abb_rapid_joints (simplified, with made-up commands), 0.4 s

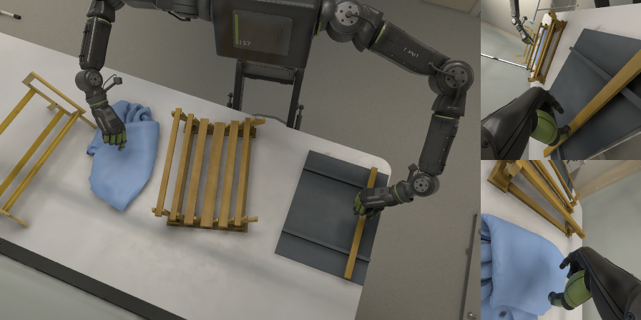R joints -47 68 25 104 104 -37 -91, 354 -451 852, 39 -19 -90, 44 90 0, 34, tips 15 13 125, 15 80 125, 6 43 75, -10 40 67, -21 39 60. L joints 60 74 -97 77 148 -50 -142, 420 405 816, 42 -9 -91, 15 99 -3, 15, tips 15 -26 124, 15 -68 126, 7 -43 74, -10 -40 66, -21 -40 59. Torso joints 469. Base. Camera 889 120 2009, -43 -10 -90, -21 98 -1
T_ROB_R: MoveAbsJ [-47.4,67.6,25.0,104.2,103.6,-36.5,-90.6], v10, fine, tool0;
T_ROB_R: g_MoveTo 33.6;
T_ROB_R: Set_thumb [14.8,13.3,124.7];
T_ROB_R: Set_index [15.3,80.3,125.4];
T_ROB_R: Set_middle [6.1,43.4,74.5];
T_ROB_R: Set_ring [-9.9,40.1,66.6];
T_ROB_R: Set_little [-20.9,39.2,60.0];
T_ROB_L: MoveAbsJ [60.4,73.8,-97.3,76.7,148.4,-49.7,-141.9], v10, fine, tool0;
T_ROB_L: g_MoveTo 14.7;
T_ROB_L: Set_thumb [14.9,-25.7,124.2];
T_ROB_L: Set_index [15.3,-67.5,125.6];
T_ROB_L: Set_middle [6.6,-43.3,73.8];
T_ROB_L: Set_ring [-9.9,-39.8,65.9];
T_ROB_L: Set_little [-21.1,-39.5,59.2];
Set_torso [469.2];
Set_base [0.0,0.0,0.0];

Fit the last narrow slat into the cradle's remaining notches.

T_ROB_R: MoveAbsJ [-47.5,67.7,25.2,104.3,103.5,-36.6,-90.5], v10, fine, tool0;
T_ROB_R: g_MoveTo 33.0;
T_ROB_R: Set_thumb [14.9,13.4,124.7];
T_ROB_R: Set_index [15.4,80.5,125.5];
T_ROB_R: Set_middle [6.1,43.4,74.8];
T_ROB_R: Set_ring [-10.0,40.2,65.8];
T_ROB_R: Set_little [-21.0,39.5,59.3];
T_ROB_L: MoveAbsJ [58.8,72.7,-96.3,73.8,149.1,-50.7,-143.7], v30, fine, tool0;
T_ROB_L: g_MoveTo 14.6;
T_ROB_L: Set_thumb [15.0,-26.1,125.0];
T_ROB_L: Set_index [15.2,-67.6,125.6];
T_ROB_L: Set_middle [6.5,-43.3,73.9];
T_ROB_L: Set_ring [-10.0,-39.7,65.8];
T_ROB_L: Set_little [-21.5,-39.5,58.5];
